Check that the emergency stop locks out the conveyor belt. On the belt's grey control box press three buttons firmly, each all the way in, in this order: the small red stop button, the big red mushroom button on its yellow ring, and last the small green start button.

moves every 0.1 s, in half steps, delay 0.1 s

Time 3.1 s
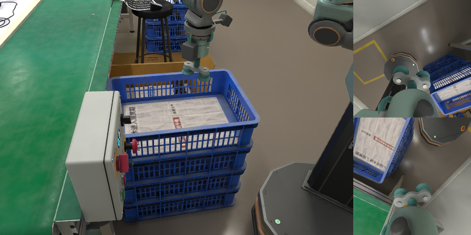C540 R516590406500600501581500442040e577488399 L590587328500600500418500558040e659501323

hold
Re499496510
Re498490525
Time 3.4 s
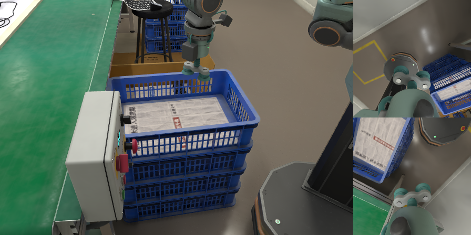C540 R516590406500600501581500442040e577488399 L590587328500600500418500558040e659501323

Re498486535
R499504497501500503500
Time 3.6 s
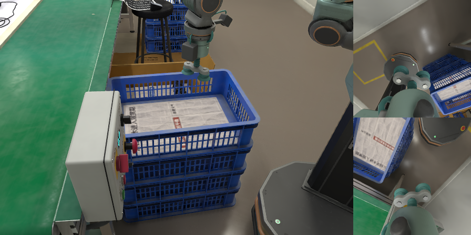C540 R516590406500600501581500442040e577487402 L590587328500600500418500558040e659501323

R494510492500498506500
R486524480502496513500
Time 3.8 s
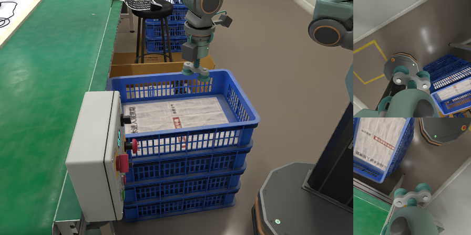C540 R516591406499600501581501442040e577486404 L590587328500600499418500558040e659501323

R479540469504496520500
R473554461503494528500
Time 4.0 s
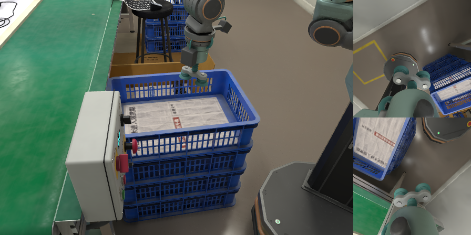C540 R514594404494600501582506443040e576487402 L590587328500600499418500558040e659501323

R469562454503492533500
R471564448505492535500
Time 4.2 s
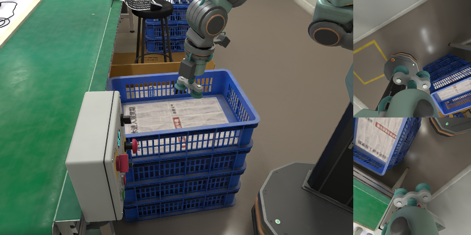C540 R511600400483598502582516445040e575490396 L590587328500600499418500558040e659501323

R474562447504492537500
R474560447504492537500
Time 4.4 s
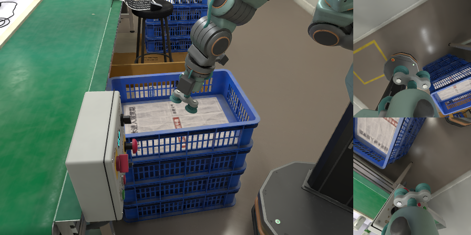C540 R508607394470595504581527448040e575495388 L590587328500600499418500558040e659501323

R475558449504492537500
R477554450504492537500e512568424
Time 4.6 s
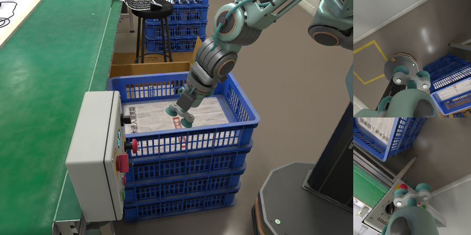C540 R505613388458591504578538451040e575501380 L590587328500600499418500558040e659501323

R477550450504492537500e506564439
R479546450505492535500e499560453
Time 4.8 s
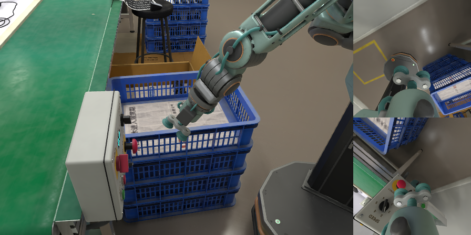C540 R503618383446584504574549454040e576508372 L590587328500600499418500558040e659501323

R480544453505492535500e495562458
R480538455504492537500e497566459
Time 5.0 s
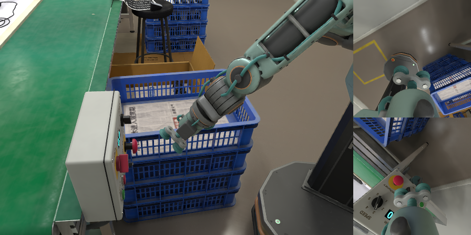C540 R501623378436577504568559457040e576515367 L590587328500600499418500558040e659501323

R481534456504492537500e500574458
R485530459504492537500e502578458
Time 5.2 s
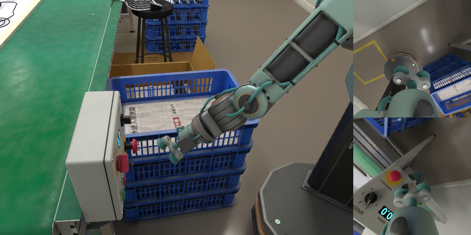C540 R498627373426568503561568460040e575521363 L590587328500600499418500558040e659501323

R483524463504492537500e502582463
R485522465506492538500e501586466
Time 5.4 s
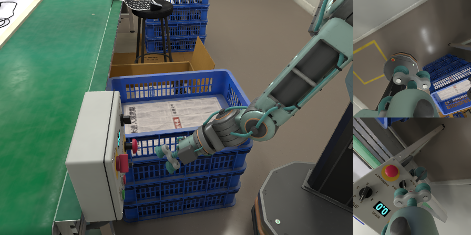C540 R497630369418557501553576463040e575529359 L590587328500600499418500558040e659501323

R484518467504492537500e498584474
R485514469504492537500e495586479
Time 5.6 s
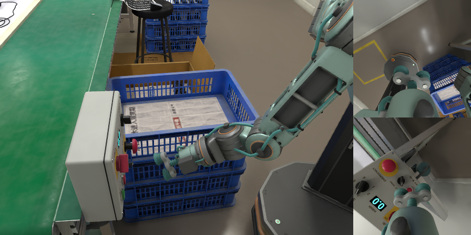C540 R495632366411546500543583466040e575538355 L590587328500600499418500558040e659501323

R486510472504492537500e493582485
R487504476504492537500e491578490
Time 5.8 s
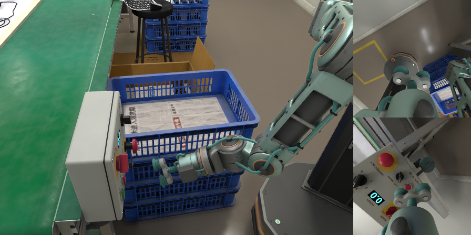C540 R493634362406534498533589469040e575547353 L590587328500600499418500558040e659501323

R488502481504492537500e494582494
R488498485505492535500
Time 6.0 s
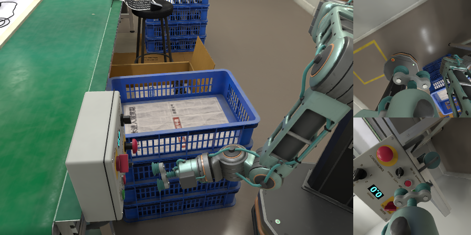C540 R492634360403522495522593471040e573555352 L590587328500600499418500558040e659500323

R491496490504494531500
R494494492502494524500
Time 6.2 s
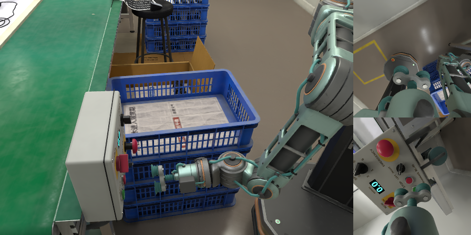C540 R491634358401510493511596473040e573563352 L590587328500600499418500558040e659501323

R498494495503496516500
hold
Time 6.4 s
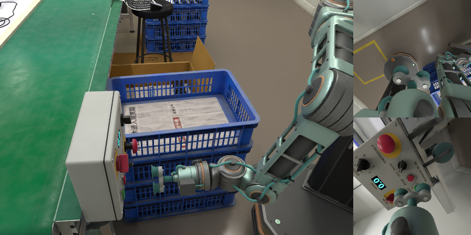C540 R490633357400502491505596474040e574569351 L590587328500600499418500558040e659501323

hold
R499500502499500502500
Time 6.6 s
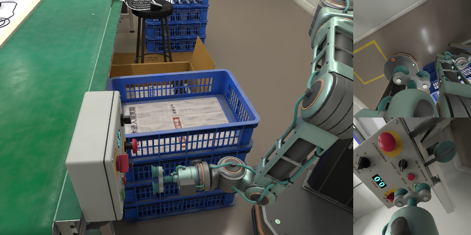C540 R490633357400501491503597474040e575571351 L590587328500600499418500558040e659501323

hold
hold
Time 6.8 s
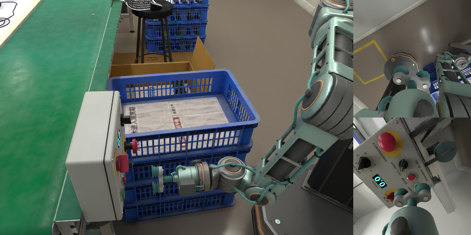C540 R490633357400500491502597474040e575572351 L590587328500600499418500558040e659501323

R496498501
R486496504
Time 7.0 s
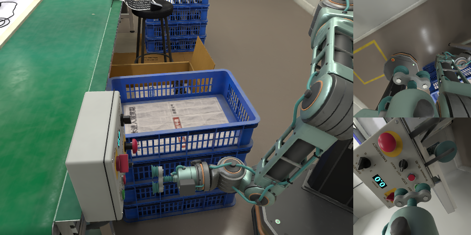C540 R490633357400500491502597474040e575572351 L590587328500600499418500558040e659501323

R471494505
R458494507
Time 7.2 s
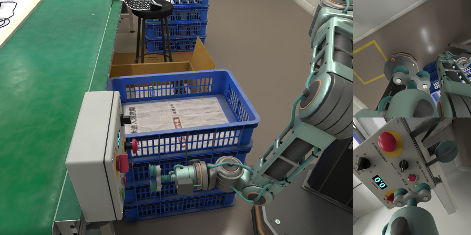C540 R488633358400500491502597474040e574572352 L590587328500600499418500558040e659501323

R447494505
R446494503500502500500
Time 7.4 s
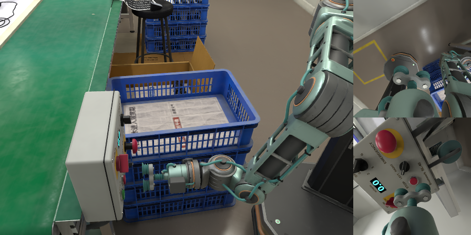C540 R483632358400500491502597474040e571571353 L590587328500600499418500558040e659501323

R454496499
R465498498
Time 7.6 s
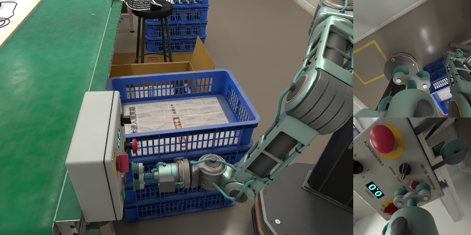C540 R478632359400500492502597474040e568571354 L590587328500600499418500558040e659501323

R471500498
R475500500
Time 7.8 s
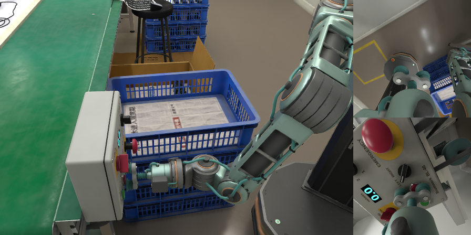C540 R474631358400500492502597474040e566572355 L590587328500600499418500558040e659501323

R475500498
R473500497
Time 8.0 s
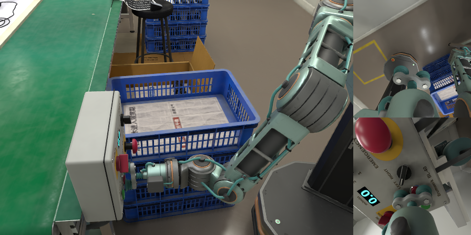C540 R472631358400500492502597474040e565572356 L591587328500600499418500558040e659501323

R473502497
R473502499
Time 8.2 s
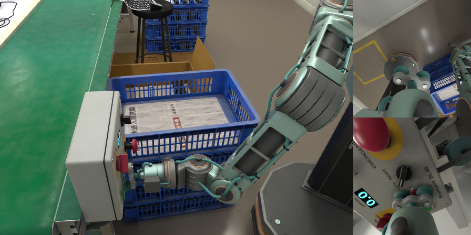C540 R470631358400500492502597474040e564572357 L591587328500600499418500558040e659501323

R468502500
hold
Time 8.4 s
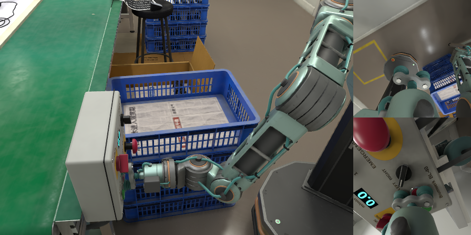C540 R470631358400500491502597474040e564572357 L591586328500600499418500558040e659501323

R471502498500500500500
hold
hold
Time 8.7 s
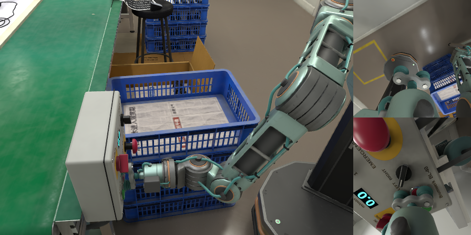C540 R470631358400500491503597474040e564572357 L591586328500600499418500558040e659501323

R477502500
R485502501
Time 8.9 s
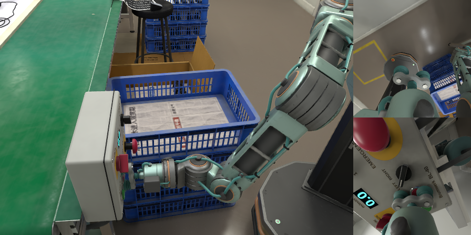C540 R470631358400500491503597474040e564572357 L591586328500600499418500558040e659501323

R508502503
R532502505
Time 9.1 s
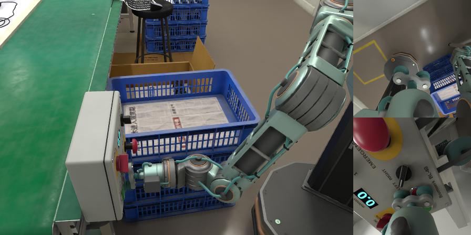C540 R470631358400500491503597474040e564572357 L591587328500600499418500558040e659501323

R554502510
R566500518
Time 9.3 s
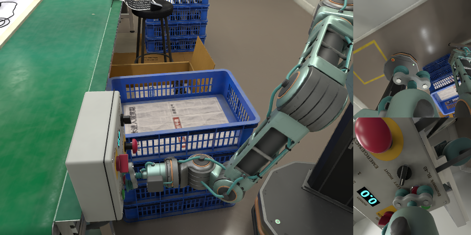C540 R473632359400501491503597474040e565571356 L590587328500600499418500558040e659501323

R560498535
R542500555
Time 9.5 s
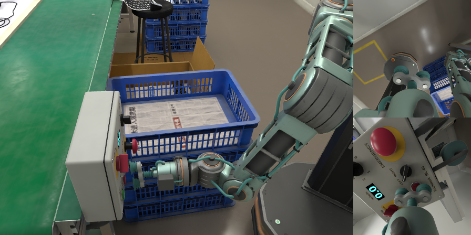C540 R480632360400500491503597474040e568571354 L590587328500600500418500558040e659501323

R523502567
R511502573e504528501
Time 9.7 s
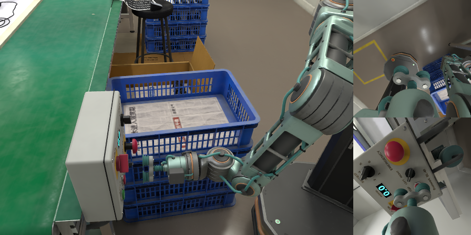C540 R485631366400500491503597474040e570571354 L591587328500600500418500558040e659501323

R495500575e501534504
R485498573e490532509
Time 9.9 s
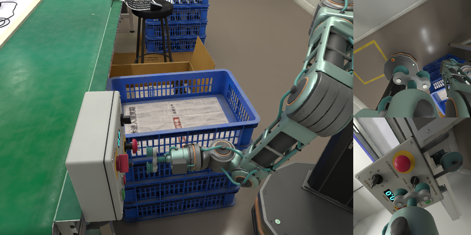C540 R486632373400500491503597474040e569573354 L590587328500600500418500558040e659501323

R473500560e490530509
R465502539e490524509
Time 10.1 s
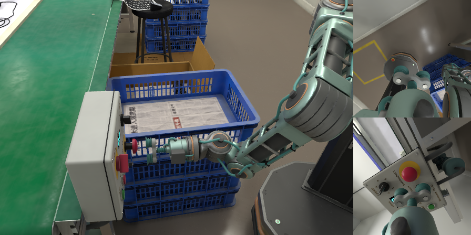C540 R485631381400500491502597474040e569577355 L591587328500600500418500558040e659500323

R464500517e486512510
R469498504
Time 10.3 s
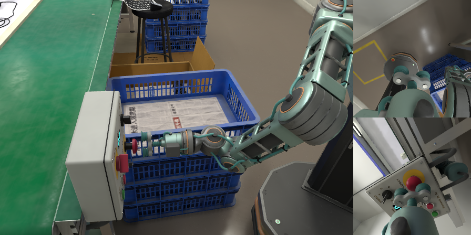C540 R481632386400500491503597474040e568580356 L590587328500600499418500558040e659501323

R473498499
R473498497
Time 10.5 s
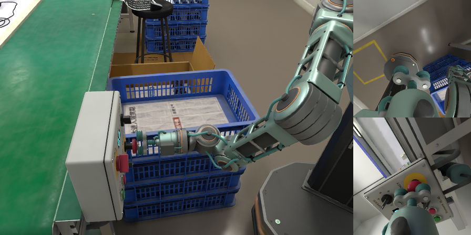C540 R478632386400500491502597474040e566580357 L590587328500600500418500558040e659501323

R473500497
R473500497
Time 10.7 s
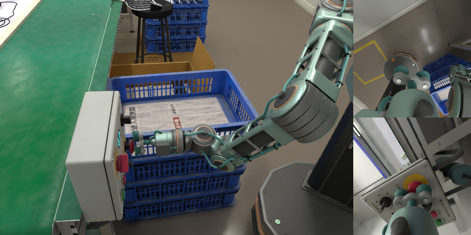C540 R475631386400500491502597474040e564580358 L590587328500600499418500558040e659501323

R473502497
R467504497
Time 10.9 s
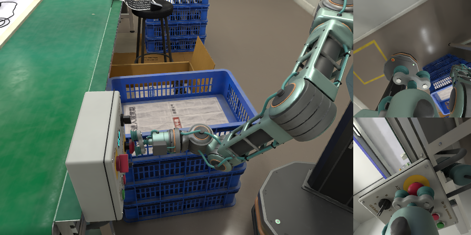C540 R473631386400500491502597475040e563579358 L591587328500600499418500558040e659500323

R465504496
hold
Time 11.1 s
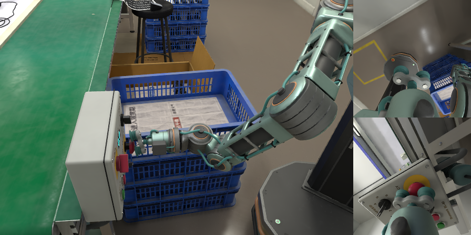C540 R473631386400500491503597475040e563579358 L592586328500600499418500558040e659501323

hold
hold
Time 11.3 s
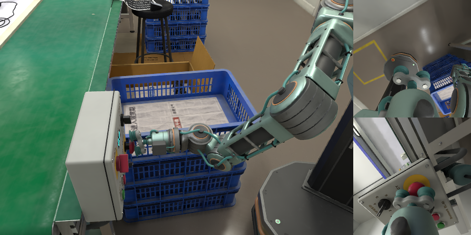C540 R473631386400501491503597475040e563579358 L592586328500600499418500558040e659501323

R468506500
R478506501
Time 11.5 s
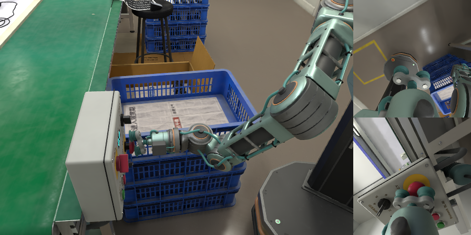C540 R473631385400501491503597475040e563579358 L592586328500600499418500558040e659501323

R492506504
R518506504
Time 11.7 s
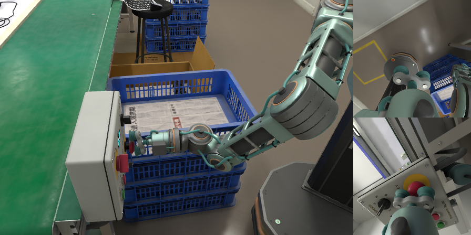C540 R473631385400501491503597475040e563579358 L591586328500600499418500558040e659501323

R545506499
R559502476
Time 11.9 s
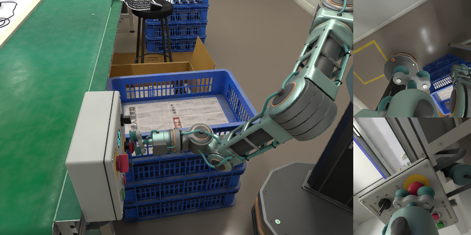C540 R475631386400501491503597474040e564579358 L590587328500600499418500558040e659501323

R553498451
R538498433
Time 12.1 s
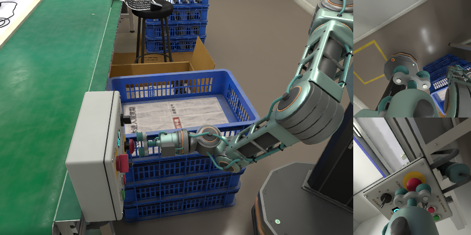C540 R481632384400501491503597474040e568579356 L590587328500600499418501558040e659501323

R522500425
R508500420 L498500499
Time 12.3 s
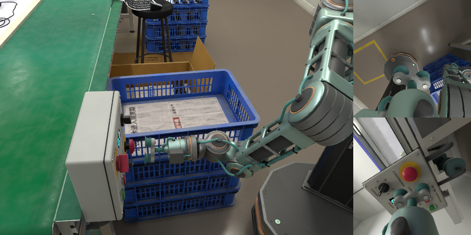C540 R485631377400500491502597474040e572577353 L591587328500600499418500558040e659500323

R502500420e513476492
R494498420e496474499
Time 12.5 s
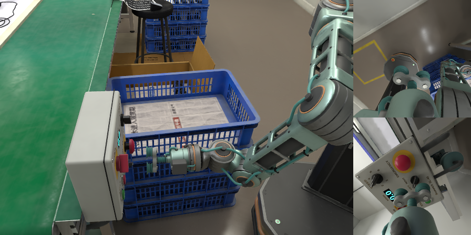C540 R486632369400500491502597474040e576575352 L590587328500600499418500558040e659500323

R484500425e486482504
R468500432e483490507
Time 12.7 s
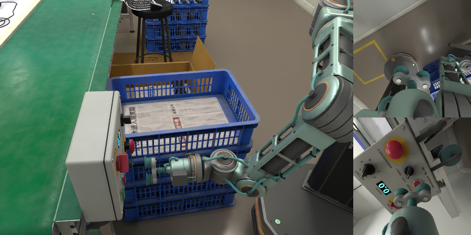C540 R486631360400500492502597474040e575572351 L590587328500600499418500558040e659500323

R456500443e470496513
R455500464e465502515
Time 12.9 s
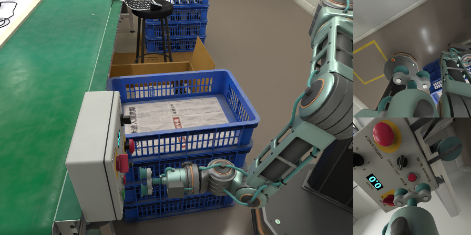C540 R483631353400500492502597474040e574571352 L590587328500600499418500558040e659500323

R462500483
R468498495
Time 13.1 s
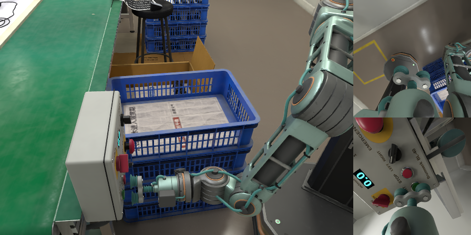C540 R478632349400500492502597474040e570572354 L590587328500600499418500558040e659501323

R471498498 L502500501
R471498498
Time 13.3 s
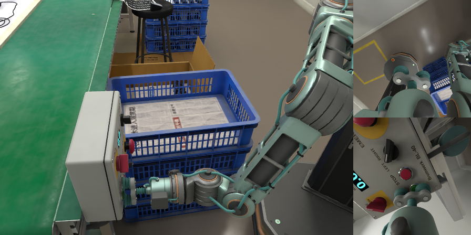C540 R474632348400500492502597474040e568572355 L590587328500600499418500558040e659500323

R469500498
R471502498
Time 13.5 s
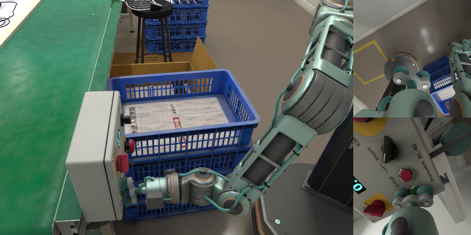C540 R472631347400500491502597474040e567572355 L591587328500600499418500558040e659500323

R466500499
R466500499
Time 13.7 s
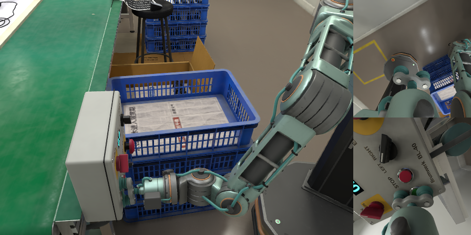C540 R471631347400500491503597475040e566573356 L591586328500600499418500558040e659500323

R466500499
hold
